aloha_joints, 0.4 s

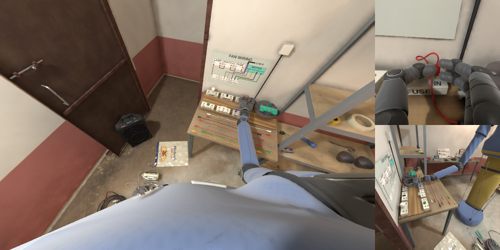R joints 13 13 11 65 12 -2 102, 936 -657 850, 87 -47 -17, -48 -88 0, 3, tips 0 -13 159, 15 11 161, -15 14 159. Torso joints 933. Base. Camera 124 -12 1734, 53 -4 -84, -8 -100 0
[0.225, 0.228, 0.196, 1.137, 0.217, -0.043, 1.776, 0.02, 0.000, -0.013, 0.159, 0.015, 0.011, 0.161, -0.015, 0.014, 0.159, 0.933, 0.000, 0.000, 0.000]

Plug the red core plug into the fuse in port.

[0.226, 0.228, 0.196, 1.133, 0.217, -0.041, 1.776, 0.04, 0.000, -0.015, 0.159, 0.015, 0.013, 0.161, -0.015, 0.016, 0.159, 0.932, 0.000, 0.000, 0.000]
